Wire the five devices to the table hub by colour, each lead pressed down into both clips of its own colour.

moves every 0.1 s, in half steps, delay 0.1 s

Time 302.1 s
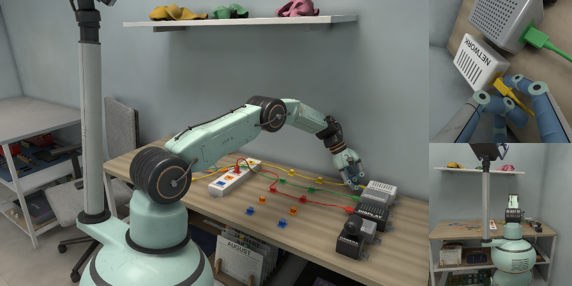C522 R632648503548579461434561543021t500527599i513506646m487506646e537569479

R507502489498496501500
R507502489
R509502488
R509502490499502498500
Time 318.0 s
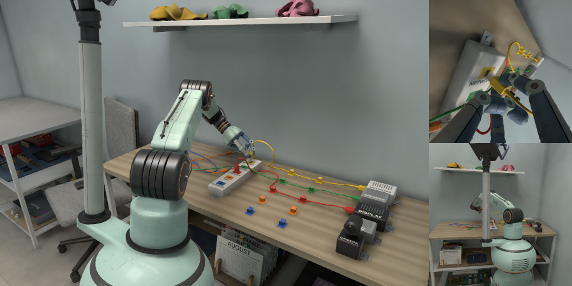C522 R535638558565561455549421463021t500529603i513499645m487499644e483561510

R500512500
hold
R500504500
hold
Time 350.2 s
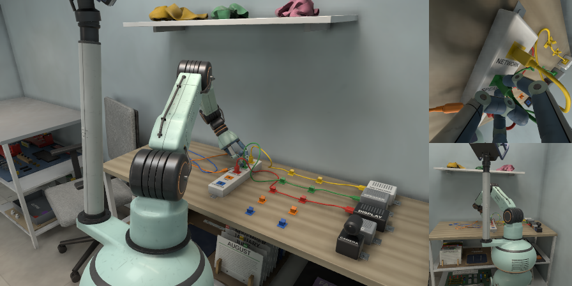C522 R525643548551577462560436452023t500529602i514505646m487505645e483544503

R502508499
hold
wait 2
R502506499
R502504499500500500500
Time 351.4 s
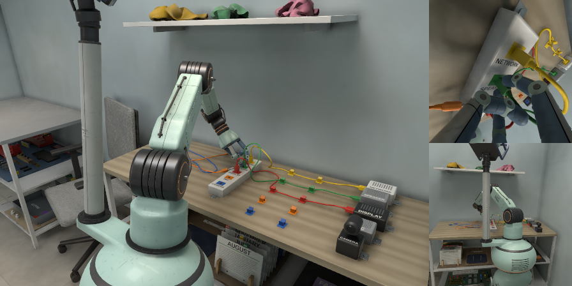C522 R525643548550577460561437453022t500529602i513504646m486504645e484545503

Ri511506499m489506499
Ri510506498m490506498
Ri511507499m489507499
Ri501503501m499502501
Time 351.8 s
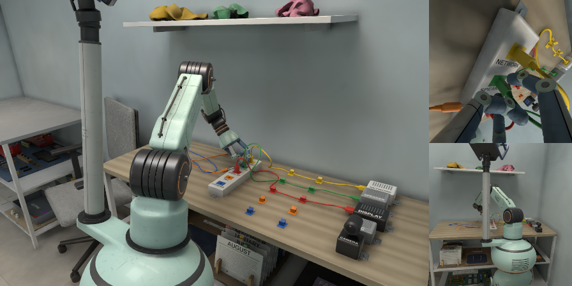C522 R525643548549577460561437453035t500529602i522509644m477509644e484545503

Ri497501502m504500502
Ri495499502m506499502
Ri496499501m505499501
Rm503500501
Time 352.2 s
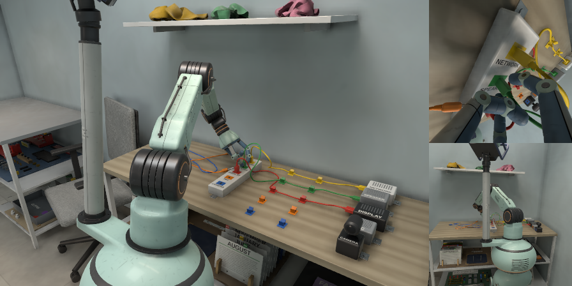C522 R525643548549577460561437453034t500529602i520511646m479510646e484545503

hold
hold
R490478508
R479454518501500502500
R475446526510504509500
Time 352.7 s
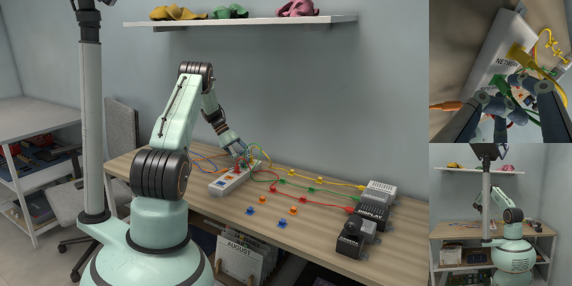C522 R524641549549577460561437453032t500529602i519510646m481511647e484544503

R476452530522510520500
R484464527534514530500
R490476525545518537500
R492484526548524538500
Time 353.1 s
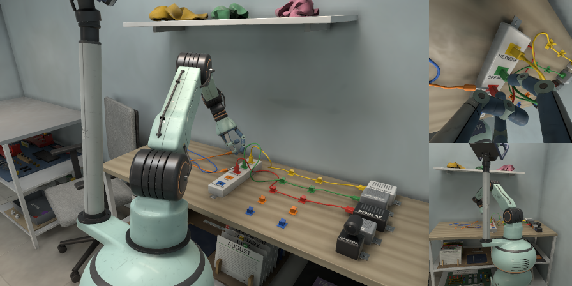C522 R519631555536589471566454440032t500529602i519510646m482511647e484536498

R493488528548526538500
R493492528549530536500
R492492526547532532500
R490492527547536530500
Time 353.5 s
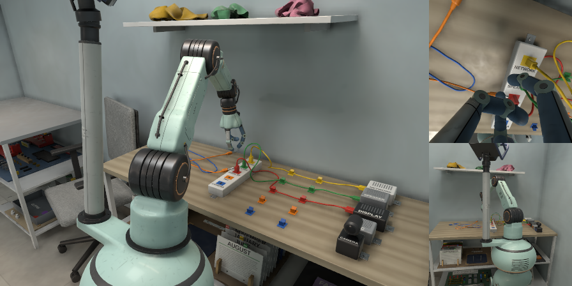C522 R516629562507600501558497419032t500529602i519510646m482511647e490526488

R488494527546540528500
R486494526544544523500
R484494527543548519500
R481496530541550513500
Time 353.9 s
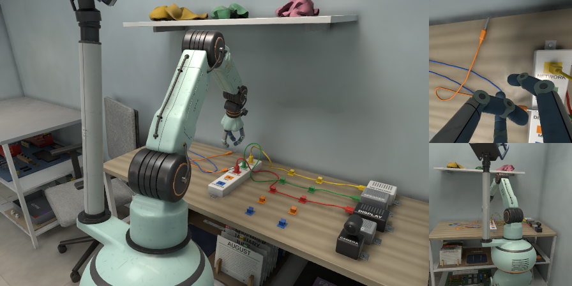C522 R513627569493593535529536411032t500529602i519510646m482511647e492520480

R477496531537552508500
R473496533531556504500
R472494535526560501500
R472494535520556497500
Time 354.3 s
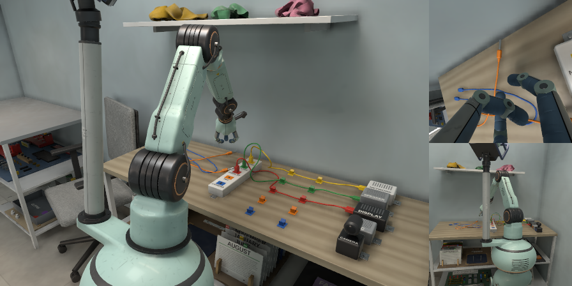C522 R509626576506580560492560421032t500529602i519510646m482511647e488517478

R472496533513550495500
R472500535509552495500
R472506540505560496500
R474516541502564499500
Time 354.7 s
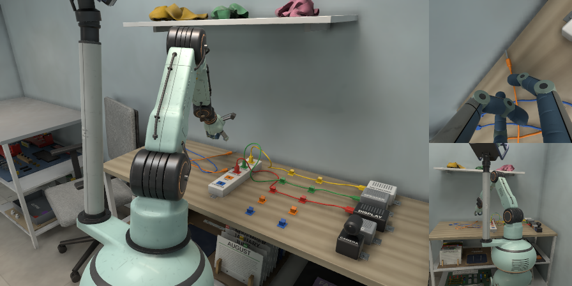C522 R504625584533572560464569437032t500529602i519510646m482511647e479520484

R479528537497566503500
R485540531493560505500
R495554523494546506500
R506560517496530506500
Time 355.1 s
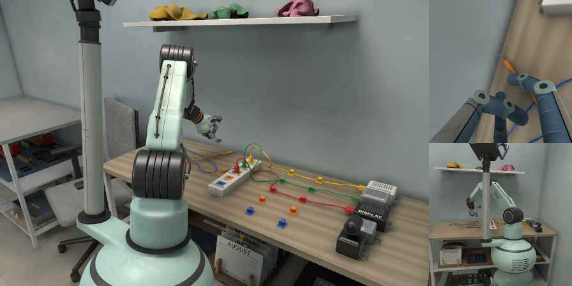C522 R500630591556574537438567459032t500529602i519510646m482511647e470533498

R510558511
R510544505
R505520502502500499500
hold
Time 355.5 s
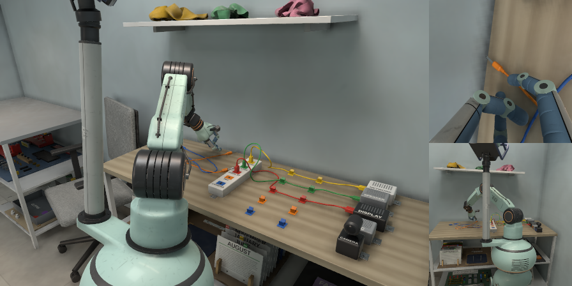C522 R501642594558576528432564466032t500529602i519510646m482511647e469545506

R500500500
hold
R510502503
R527508512498496501500
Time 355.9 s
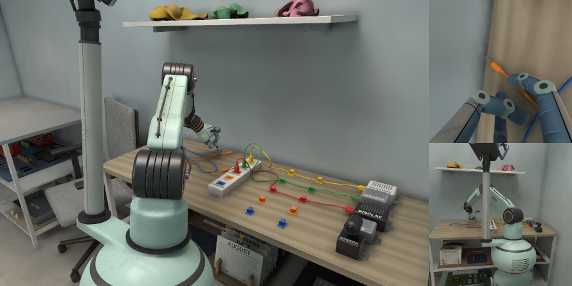C522 R501643594558576528432565467032t500529602i519510646m482511647e469546506

R541514520499494503500
R543518519499494503500
R538520516499496503500
R526520512
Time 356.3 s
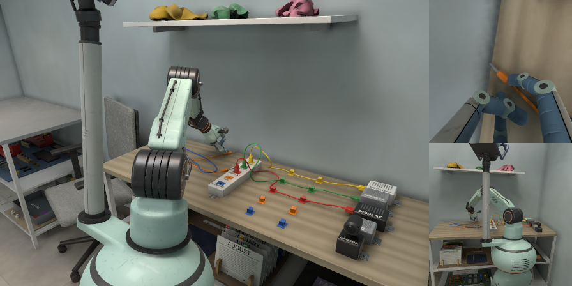C522 R510646598556577529432563463032t500529602i519510646m482511647e474549507

R518524509
R511524507
R505520502
R503508501
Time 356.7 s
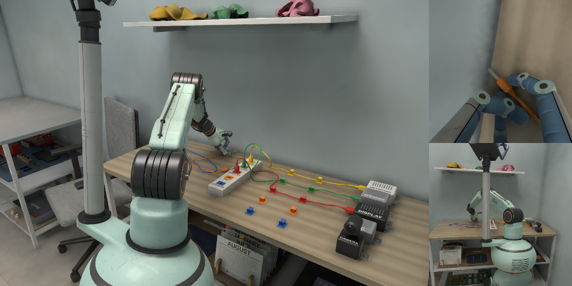C522 R513651599556578529432563463032t500529602i519510646m482510646e476554509

Ri499500501
Ri499501501m500502501
hold
Ri485492496m515492496
Ri479489487m521489487
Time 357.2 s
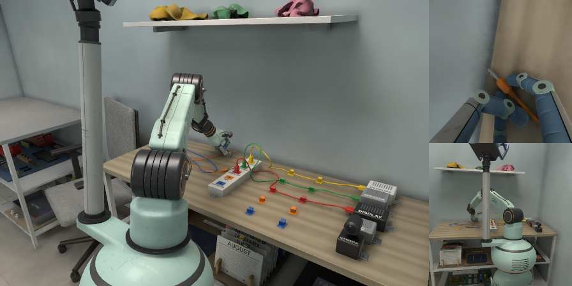C522 R513651600556578530432563463030t500529602i517510647m483510646e476555509

hold
R500500500i484496490m516496490
Ri485501493m515500493
hold
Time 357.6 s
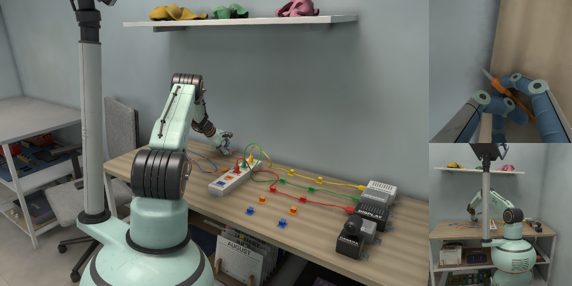C522 R513652600556578529432563463020t500529602i512501643m488501642e476555510

hold
Ri485499493
hold
hold
R500486500
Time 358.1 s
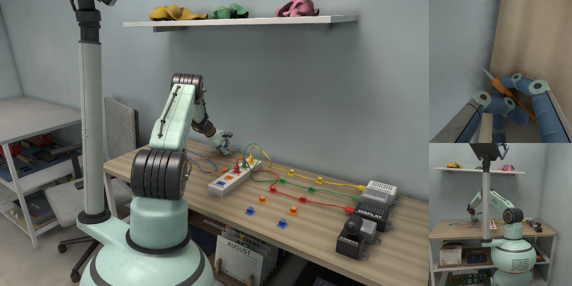C522 R513652600556578529432563463020t500529602i512502643m488502643e476555510

R500470500
R500464500
R500468500
R500482500
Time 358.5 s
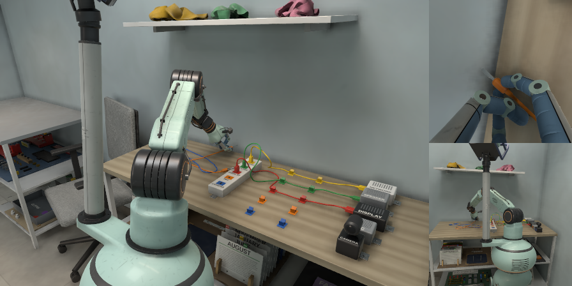C522 R513646599556578530432563463020t500529602i512502643m488502643e476552508

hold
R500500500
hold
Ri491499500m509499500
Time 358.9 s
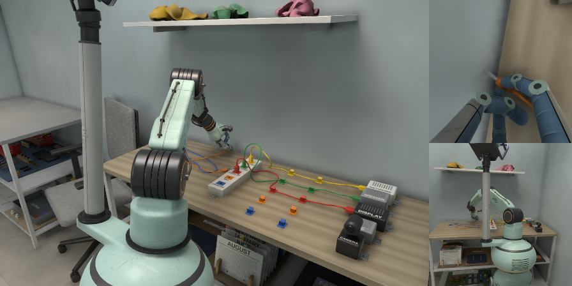C522 R513644600556578529432563463019t500529602i512502643m489503643e476550508

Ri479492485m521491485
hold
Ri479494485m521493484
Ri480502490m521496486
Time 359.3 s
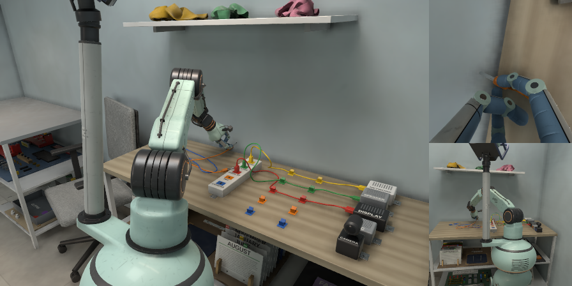C522 R513644600556578529432563463018t500529602i510494640m489500643e476551508

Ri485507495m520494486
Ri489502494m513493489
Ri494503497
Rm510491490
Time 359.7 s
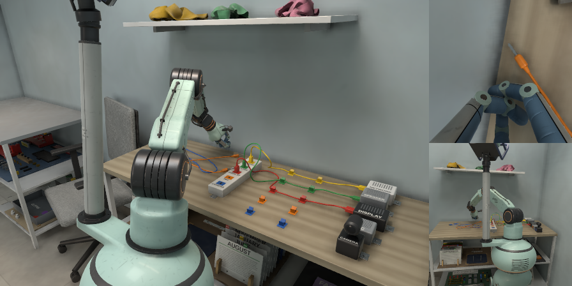C522 R513644600556578529432563463013t500529602i493491629m501503638e476551508

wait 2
Ri508509511m485506509
Ri517515516m480509510
Ri518514515m481509507
Ri518512510m489504502
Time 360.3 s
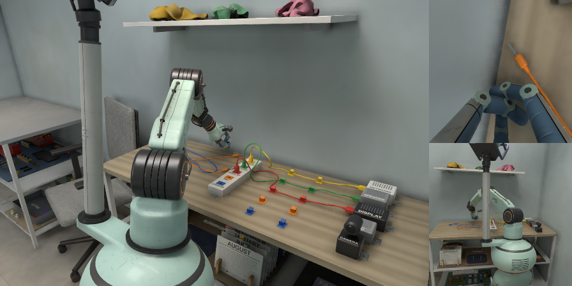C522 R513644600556578529432563463014t500529602i497496635m491507644e476551508

Ri516510506m495502501
Ri511507504
hold
hold
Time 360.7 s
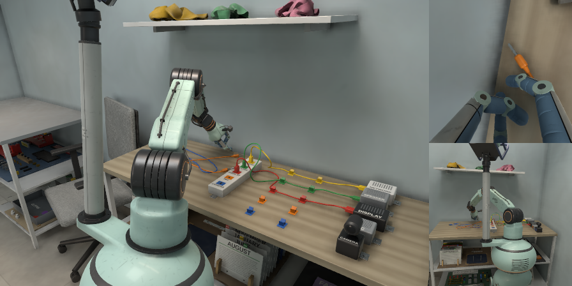C522 R513644600556578529432563463031t500529602i517510646m481511647e476551508

hold
R500504487500512500500
R500508475500524500500
R500508470500528500500
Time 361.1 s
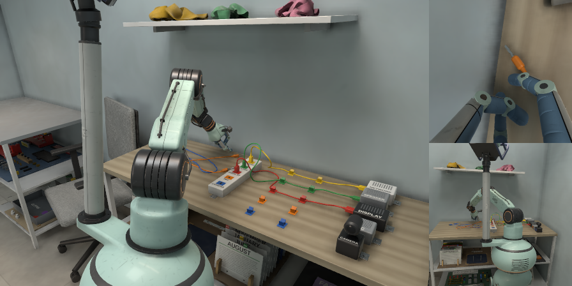C522 R514645598557578526430563467033t500529602i519511647m480511647e476551508

R501508472500528500500
R501508474500526500500
R502508476500522500500
R501504485500514500500
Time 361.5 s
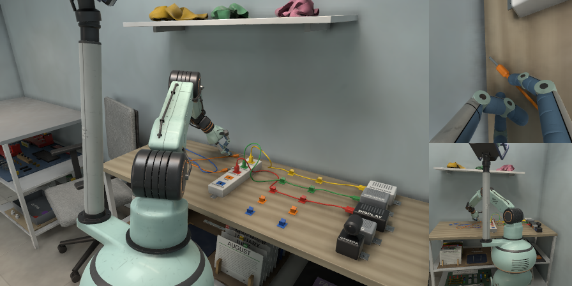C522 R514647591561578514424563482033t500529602i519511647m480511647e474553509

hold
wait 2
Ri499499500m501499500
hold
hold
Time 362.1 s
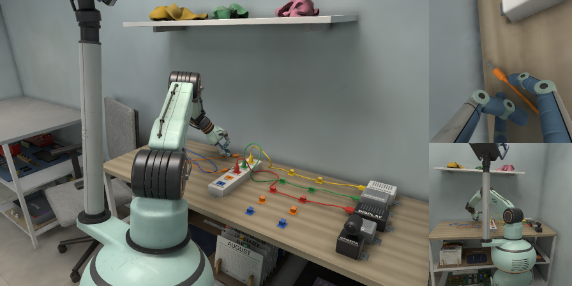C522 R514647590562578512424563485033t500529602i519511647m481511647e474553509

Rm501500500
hold
hold
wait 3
R511478502499498503500
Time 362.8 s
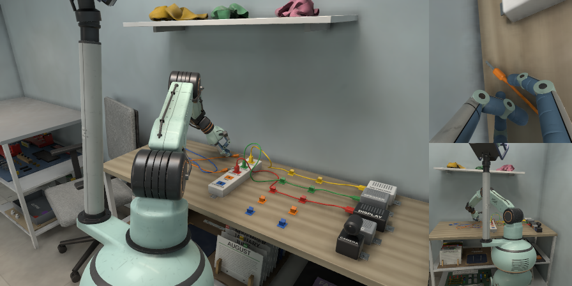C522 R514647590562578512424563485032t500529602i519510647m482511647e474553509

R525460504499498504500
R532466506
R532486508
R521512505498500501500
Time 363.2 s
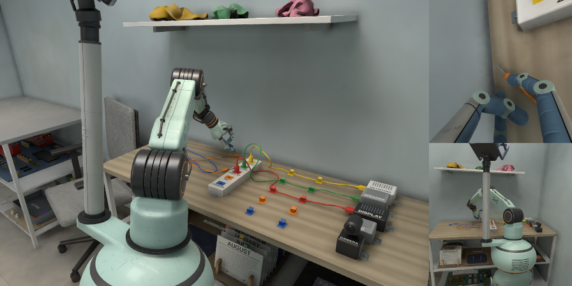C522 R519641591560579512423561484032t500529602i519510647m482511647e477550507

R509528501
R502534499
R500536500
R498534501
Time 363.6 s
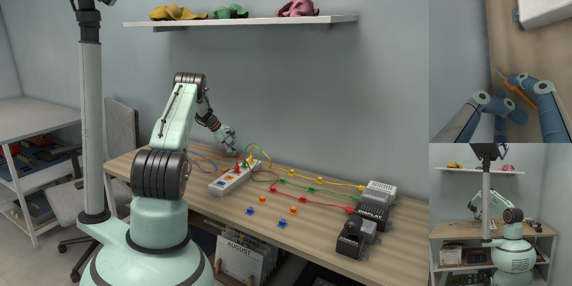C522 R521647591560579511422561484031t500529602i519510647m482511647e478554509

R500528500
R500518500
hold
Ri499501500
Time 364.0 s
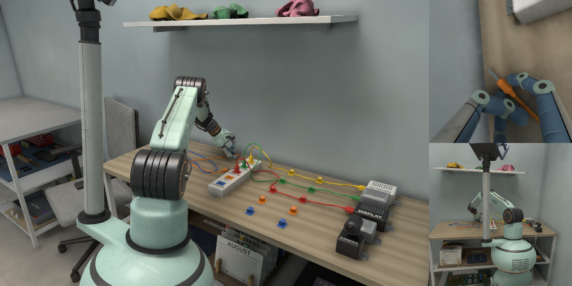C522 R521652591560579512422561484030t500529602i519509646m482509646e478558510

Ri499503501m499503501
Ri490497501m509497501
Ri482492493m518491493
Ri485493493m516492493
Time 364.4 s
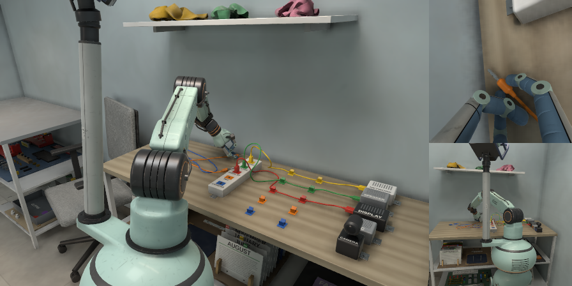C522 R521652591560579512422561484025t500529602i514508647m486508647e478558510

Ri489497494m513497494
Ri489501496m512501495
Rm512501496
hold
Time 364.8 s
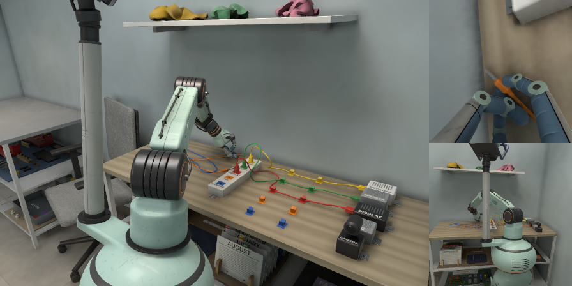C522 R521652591560579511422561484021t500529602i513505646m488505646e478558510

hold
hold
hold
R500484500
R500470500
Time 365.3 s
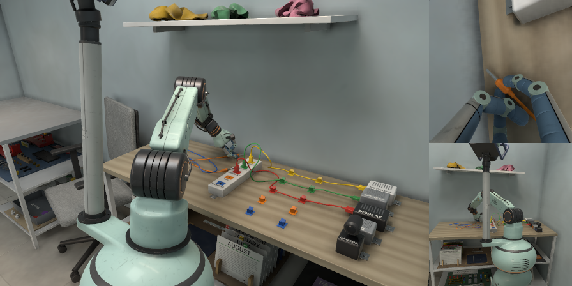C522 R521652591560579511422561484022t500529602i513506646m488506647e478558510

R500466500
R500470500
R500480500
hold
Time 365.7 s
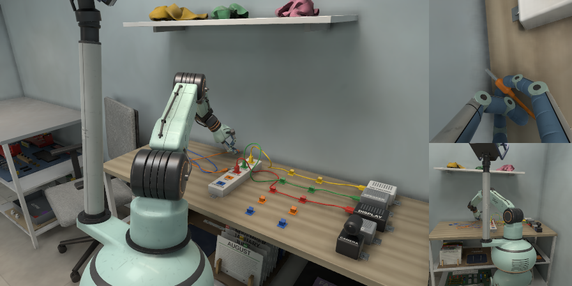C522 R521645591560579512422561484022t500529602i513506646m488506647e478554509

hold
hold
Ri483491489m517492489
Ri481491488m518491488
hold
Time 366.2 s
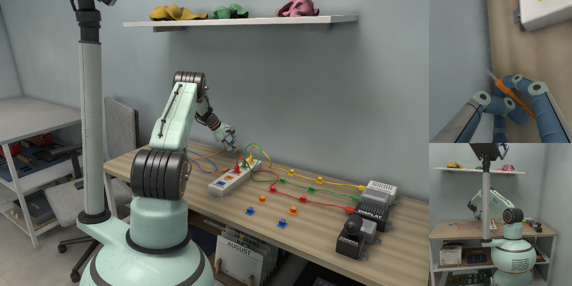C522 R521644591560579511422561484021t500529602i513505646m488505646e478553508

Ri482497491m517498491
Ri483499491
hold
hold
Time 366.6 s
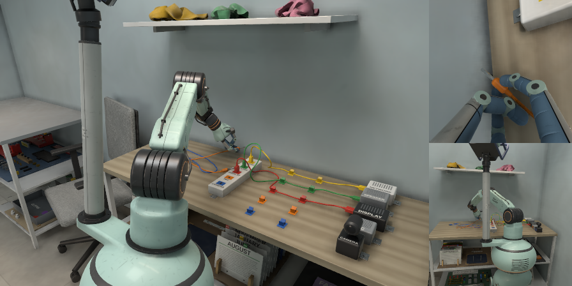C522 R521644591560579511422561484020t500529602i512500644m488500644e478553509

hold
hold
R492474494500502500500
R478452485500506500500
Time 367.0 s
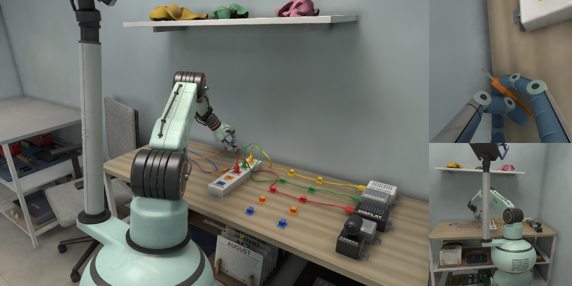C522 R521644591560579511422561484020t500529602i512500644m488500644e478553509

R454450467500514500500
R431458450500522500500
R421462439500526500500
R418464431499530498500
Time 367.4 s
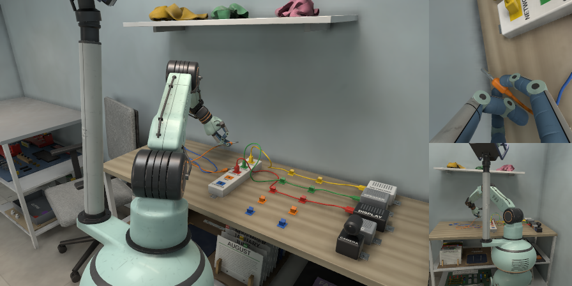C522 R510634582561579505421561494020t500529602i512500644m488500644e473544505

R424466423499534498500
R430468417498538501500
R438470409498538501500
R449472404497538499500
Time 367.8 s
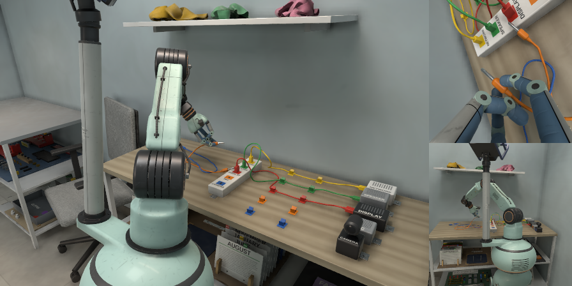C522 R494626565561579490422562514020t500529602i512500644m488500644e466534499

R462472399497538499500
R480474397498536501500
R507476394498534501500
R535478396498534501500
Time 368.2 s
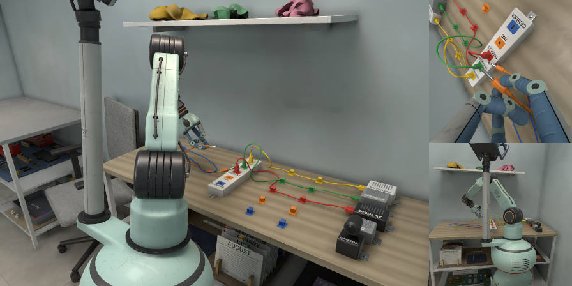C522 R487620542556578474429562533020t500529602i512500644m488500644e465524490

R561482408498530501500
R579486419497524499500
R588492426497514499500
R590498430
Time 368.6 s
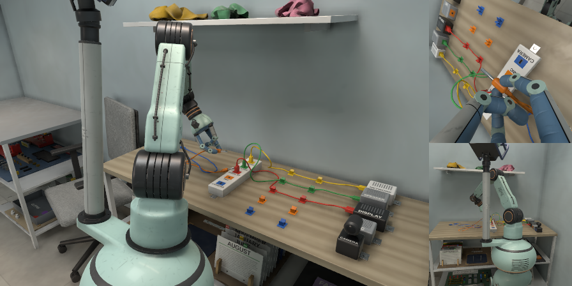C522 R501617522551578463437563546020t500529602i512500644m488500644e472515480

R579510440
R567524449
R557538457
R549548464
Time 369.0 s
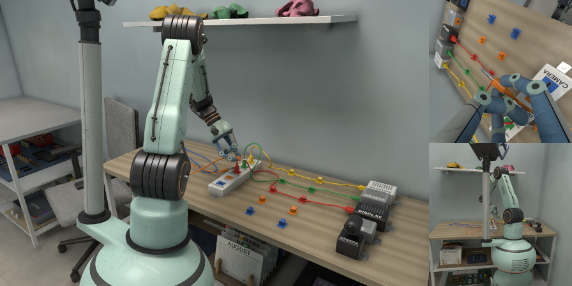C522 R518621509550578462437563546020t500529602i512500644m488500644e479511473

R544556468
R538558470
R533554473
R529544479
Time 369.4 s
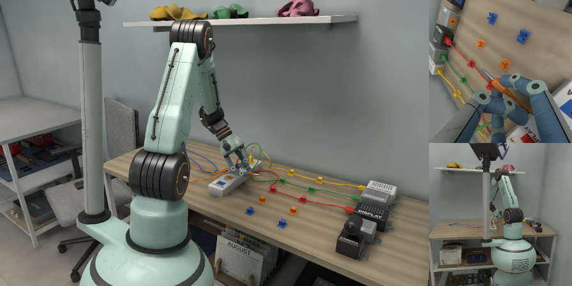C522 R527633502550578462437563546020t500529602i512500644m488500644e484514476

R515524488
R503508497
hold
R500500500
R503502497
